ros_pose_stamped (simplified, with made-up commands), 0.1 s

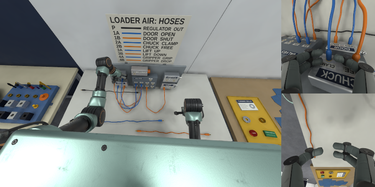R 322 -306 126, 2 -26 -96, 100 9 0, 22, tips 0 -20 130, 12 19 131, -12 19 131. L 598 182 168, 20 -29 -93, 6 96 -29, 24, tips 0 21 130, 12 -20 131, -12 -20 130. Base. Camera 119 3 787, 50 3 -86, 6 -100 0
right_pose: {position: {x: 0.3223, y: -0.3064, z: 0.1264}, orientation: {x: 0.670, y: 0.730, z: -0.091, w: 0.097}}
right_gripper: {position: 0.0223}
right_thumb: {thumb_x: 0.0000, thumb_y: -0.0202, thumb_z: 0.1297}
right_index: {index_x: 0.0115, index_y: 0.0190, index_z: 0.1308}
right_middle: {middle_x: -0.0115, middle_y: 0.0193, middle_z: 0.1308}
left_pose: {position: {x: 0.5984, y: 0.1818, z: 0.1680}, orientation: {x: 0.015, y: 0.983, z: -0.148, w: 0.104}}
left_gripper: {position: 0.0236}
left_thumb: {thumb_x: 0.0000, thumb_y: 0.0209, thumb_z: 0.1295}
left_index: {index_x: 0.0115, index_y: -0.0198, index_z: 0.1307}
left_middle: {middle_x: -0.0115, middle_y: -0.0199, middle_z: 0.1303}
base: {forward: 0.0000, left: 0.0000, turn_left: 0.000}

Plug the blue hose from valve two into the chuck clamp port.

right_pose: {position: {x: 0.3227, y: -0.3061, z: 0.1265}, orientation: {x: 0.670, y: 0.730, z: -0.091, w: 0.098}}
right_gripper: {position: 0.0224}
right_thumb: {thumb_x: 0.0000, thumb_y: -0.0207, thumb_z: 0.1303}
right_index: {index_x: 0.0115, index_y: 0.0196, index_z: 0.1311}
right_middle: {middle_x: -0.0115, middle_y: 0.0193, middle_z: 0.1309}
left_pose: {position: {x: 0.5864, y: 0.1891, z: 0.1828}, orientation: {x: 0.002, y: 0.984, z: -0.146, w: 0.105}}
left_gripper: {position: 0.0262}
left_thumb: {thumb_x: 0.0000, thumb_y: 0.0219, thumb_z: 0.1295}
left_index: {index_x: 0.0115, index_y: -0.0188, index_z: 0.1307}
left_middle: {middle_x: -0.0115, middle_y: -0.0219, middle_z: 0.1313}
base: {forward: 0.0001, left: 0.0000, turn_left: 0.000}
